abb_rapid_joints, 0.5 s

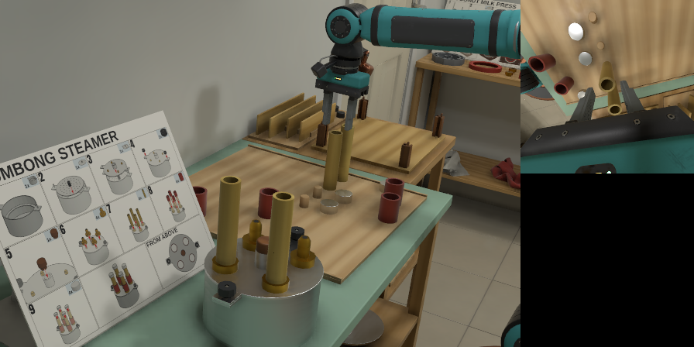R joints 2 -6 103 0 83 91, 593 -16 994, 0 0 -100, 100 -5 0, 46. Camera -23 1442 1514, 45 -81 -39, -86 -51 7
MoveAbsJ [1.7,-6.3,102.7,0.0,83.4,91.4], vmax, fine, tool0;
g_MoveTo 46.3;

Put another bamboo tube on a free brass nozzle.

MoveAbsJ [1.6,-6.0,105.3,0.0,80.6,91.5], vmax, fine, tool0;
